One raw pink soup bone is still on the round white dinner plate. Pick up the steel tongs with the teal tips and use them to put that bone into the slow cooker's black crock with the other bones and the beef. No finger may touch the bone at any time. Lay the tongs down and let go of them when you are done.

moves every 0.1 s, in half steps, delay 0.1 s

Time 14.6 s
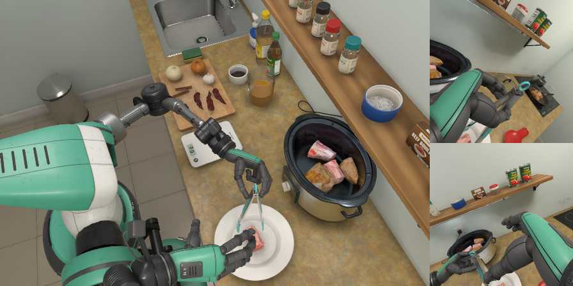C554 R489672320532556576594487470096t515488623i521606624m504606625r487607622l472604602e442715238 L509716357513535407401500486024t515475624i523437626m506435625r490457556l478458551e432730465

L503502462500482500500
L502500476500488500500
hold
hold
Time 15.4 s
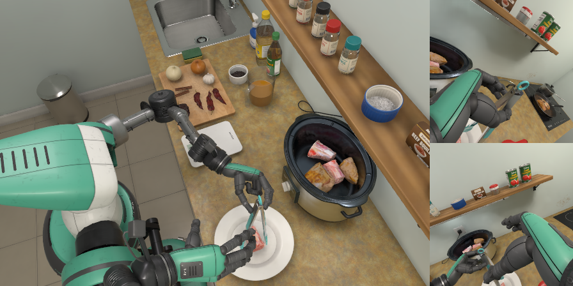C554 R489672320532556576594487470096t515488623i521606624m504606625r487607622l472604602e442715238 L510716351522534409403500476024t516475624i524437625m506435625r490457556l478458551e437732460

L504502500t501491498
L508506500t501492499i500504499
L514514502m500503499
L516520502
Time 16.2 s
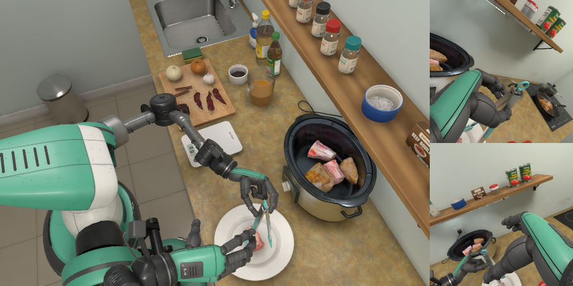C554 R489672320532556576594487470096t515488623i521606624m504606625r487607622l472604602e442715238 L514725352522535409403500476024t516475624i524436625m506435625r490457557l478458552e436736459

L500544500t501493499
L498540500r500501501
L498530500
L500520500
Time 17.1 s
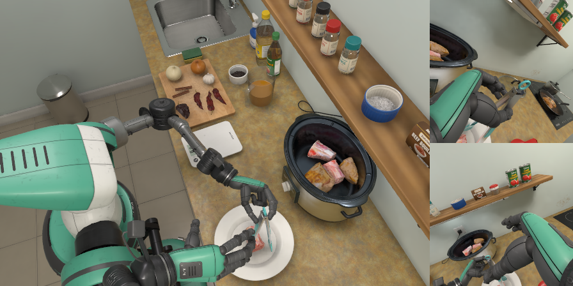C554 R489672320532556576594487470096t515488623i521606624m504606625r487607622l472604602e442716239 L514734352522534409403500477024t518475624i524437625m507435625r490458558l478458552e434742459

L500518500t497495499r500500501
L500532500t496495499l501501502
L498542500t496495499m500502499r500500502e490518500
L498550500t496495499i499502499l500500502e488522500
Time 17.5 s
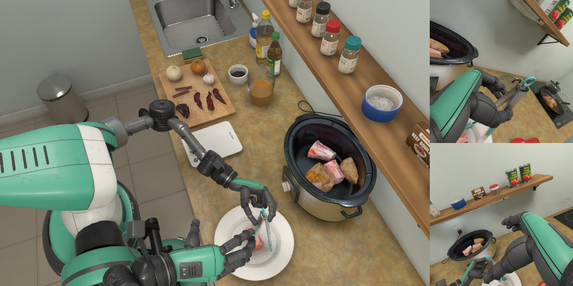C554 R489672320532556576594487470096t515488623i521606624m504606625r487607622l472604602e443716239 L513738351522534409403500477029t518478625i524435626m506433626r490458559l479460554e433745459

L498554500r500501502e488526498
L500556498e488528496
L498556498e488528496
L496556498r500500501l501501501e486528496
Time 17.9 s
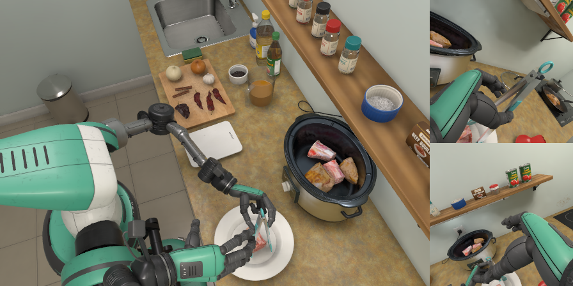C554 R489672320532556576594487470096t515488623i521606624m504606625r487607622l472604602e442716239 L513748351522534408403500477035t517481625i524433626m506431626r490459561l478460555e430750458

L498558500
L498556500
L496554498
L496542498
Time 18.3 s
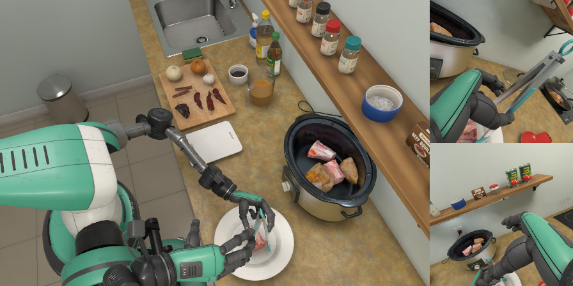C554 R489672320532556576594487470096t515488623i521606624m504606625r487607622l472604602e442716239 L512757351522533408403500477041t517485625i525429626m507427627r490459562l479461556e427755457

L498526498
L498510498
L498502498
L500498498
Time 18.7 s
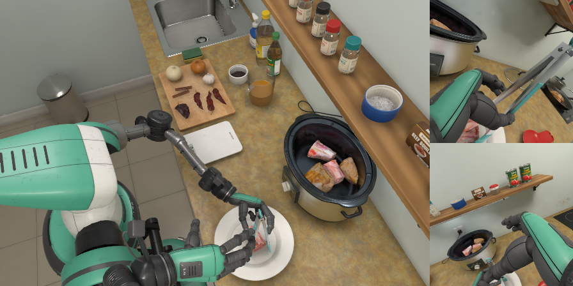C554 R489672320532556576594487470096t515488623i521606624m504606625r487607622l472604602e442716239 L512758351522534409403500476042t517485625i525429626m507427627r490459562l479461556e427756457

L500498500
hold
hold
hold
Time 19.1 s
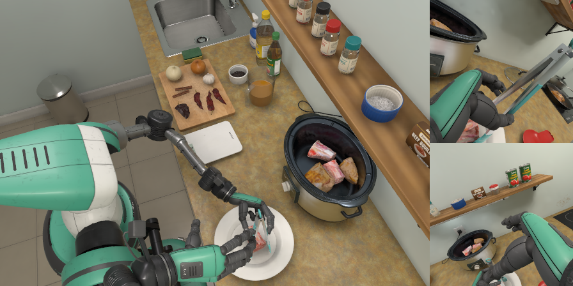C554 R489672320532556576594487470096t515488623i521606624m504606625r487607622l472604602e442716238 L512758351522534409403500476043t516486625i524429626m506427627r490459562l479461556e427755457

L500500500t498480497i499510498m500511497r500500501
Lt499473495i499513498m500514496r500500499l500499499
Lt500466492i498516496m499517494r500500497l500499498
Li498516496
Lt500467492m499517494l500499498
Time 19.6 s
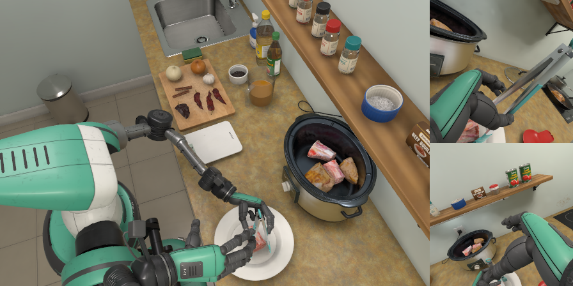C554 R489672320532556576594487470096t515488623i521606624m504606625r487607622l472604602e442715238 L512758351522534409403499476041t516485625i525430627m506427627r490459560l479460554e427755457

Lr499499497l500499498
hold
hold
L498496500t501467492r500499498l500499498
L498492502
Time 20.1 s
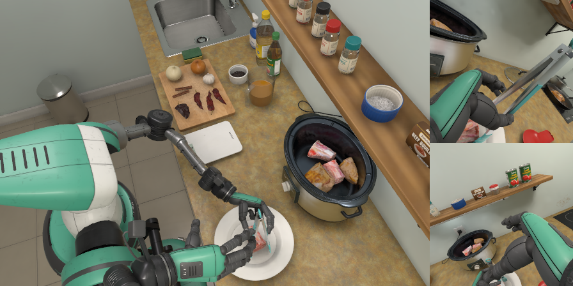C554 R489672320532556576594487470096t515488623i521606624m504606625r487607622l472604602e442716238 L512758351522534409403499476041t515485625i525430627m506427627r490458557l478459552e427755457

L496486504
L494480504
L494478506
L494478508
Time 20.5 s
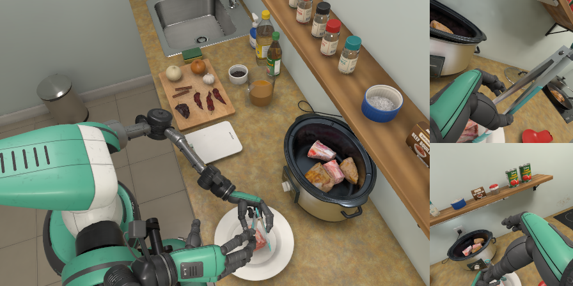C554 R489672320532556576594487470096t515488623i521606624m504606625r487607622l472604602e442716238 L511756351522534409403499476041t514485625i525430627m506427627r490457556l478458551e427755458

L494476510e500480514
L496476514t504467492m499518494
L496476516
L494478516
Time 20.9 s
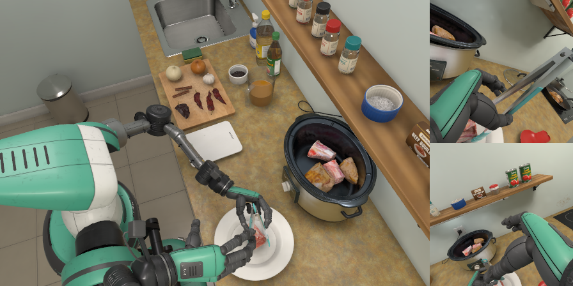C554 R489672320532556576594487470096t515488623i521606624m504606625r487607622l472604602e442716239 L510751354522534409403500476040t513485625i525431626m506428627r490457556l478458551e427750461

L494478520t505467492
L494480522
L494480524
L494484526t503484495i498510497
